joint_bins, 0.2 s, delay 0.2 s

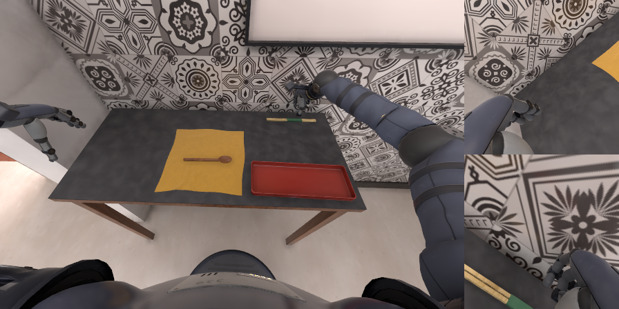R joints 77 32 -82 58 62 -52 32, 745 -247 58, 0 0 -100, 100 2 0, 17, tips 17 24 106, 17 70 108, 6 43 74, -10 40 66, -21 39 60. L joints -4 60 40 121 68 -97 10, 406 466 203, 0 0 -100, -100 0 0, 96, tips 15 12 123, 21 -106 124, 4 -106 125, -13 -107 122, -28 -104 102. Torso joints 643. Base. Head 3 53. Camera 124 4 546, 60 3 -80, 5 -100 0

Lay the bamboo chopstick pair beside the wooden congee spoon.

125 127 128 125 127 131 128 45 128 128 128 128 128 128 128 128 128 128 128 128 128 128 128 128 128 128 128 128 128 128 255 128 128 128 128 128 128 128 128 128 128 128 128 128 128 128 128 128 128 128 128 128
